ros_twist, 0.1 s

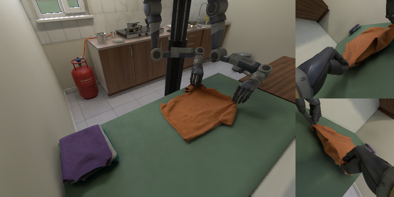R 361 123 851, 31 -4 -95, 94 -14 31, 0, tips 15 40 124, 22 52 126, 3 50 125, -13 47 122, -28 49 109. L 511 308 853, 31 -37 -88, -57 67 -48, 0, tips 14 -40 125, 20 -50 126, 4 -50 125, -13 -47 122, -28 -49 109. Base. Camera 1181 -131 1354, -79 -9 -61, -10 99 -2

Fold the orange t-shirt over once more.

right_twist: {linear: {x: -0.042, y: 0.047, z: -0.025}, angular: {x: 0.02, y: 0.09, z: -0.05}}
right_gripper: {position: 0.000}
right_thumb: {thumb_x: 0.000, thumb_y: 0.000, thumb_z: 0.000}
right_index: {index_x: 0.000, index_y: 0.000, index_z: 0.000}
right_middle: {middle_x: 0.000, middle_y: 0.000, middle_z: 0.000}
right_ring: {ring_x: 0.000, ring_y: 0.000, ring_z: 0.000}
right_little: {little_x: 0.000, little_y: 0.000, little_z: 0.000}
left_twist: {linear: {x: -0.038, y: 0.046, z: -0.028}, angular: {x: 0.09, y: 0.09, z: 0.00}}
left_gripper: {position: 0.000}
left_thumb: {thumb_x: 0.000, thumb_y: 0.000, thumb_z: 0.000}
left_index: {index_x: 0.000, index_y: 0.000, index_z: 0.000}
left_middle: {middle_x: 0.000, middle_y: 0.000, middle_z: 0.000}
left_ring: {ring_x: 0.000, ring_y: 0.000, ring_z: 0.000}
left_little: {little_x: 0.000, little_y: 0.000, little_z: 0.000}
cmd_vel: {linear: {x: 0.000, y: 0.000}, angular: {z: 0.00}}
